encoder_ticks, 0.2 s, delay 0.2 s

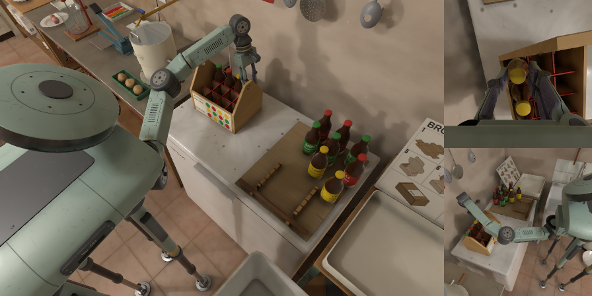R joints -34 105 75 63 68 105 71, 819 -40 176, -8 -25 -97, -96 29 0, 38. Torso joints 620. Base. Camera 42 -525 945, 44 40 -81, 58 -81 -8
1657,3239,2903,2761,2822,3245,2854,38,620,0,0,2048

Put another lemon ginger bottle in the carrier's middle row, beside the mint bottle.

1667,3259,2896,2729,2816,3267,2864,38,620,0,0,2048
